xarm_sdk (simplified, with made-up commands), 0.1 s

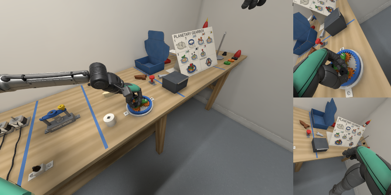R 521 -141 387, 0 1 -100, 99 16 0, 96, tips 15 -12 123, 21 106 124, 4 106 125, -13 107 122, -28 104 102. L 510 183 54, 0 2 -100, -90 44 1, 16, tips 15 -32 124, 24 -62 126, 5 -64 125, -10 -41 57, -22 -41 52. Base. Camera 205 24 385, 72 23 -66, 25 -97 -7
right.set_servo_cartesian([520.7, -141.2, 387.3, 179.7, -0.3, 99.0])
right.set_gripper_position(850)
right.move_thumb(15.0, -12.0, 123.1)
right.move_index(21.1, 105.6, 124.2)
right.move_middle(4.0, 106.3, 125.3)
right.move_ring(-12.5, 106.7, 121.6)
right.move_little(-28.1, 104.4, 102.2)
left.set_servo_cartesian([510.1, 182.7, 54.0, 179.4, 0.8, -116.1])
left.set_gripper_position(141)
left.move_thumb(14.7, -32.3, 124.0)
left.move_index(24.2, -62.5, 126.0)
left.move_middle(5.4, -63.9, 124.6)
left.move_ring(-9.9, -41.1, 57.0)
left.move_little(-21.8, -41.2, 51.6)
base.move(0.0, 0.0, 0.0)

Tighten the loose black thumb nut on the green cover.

right.set_servo_cartesian([520.5, -141.5, 387.5, 179.7, -0.3, 99.0])
left.set_servo_cartesian([511.1, 183.8, 53.6, 179.5, 0.1, -136.6])
left.set_gripper_position(6)
left.move_thumb(16.7, -49.3, 117.9)
left.move_index(21.8, -50.8, 122.0)
left.move_middle(5.4, -56.0, 121.7)
left.move_ring(-9.9, -41.8, 56.4)
left.move_little(-21.6, -41.8, 51.4)
base.move(0.1, 0.0, 0.0)
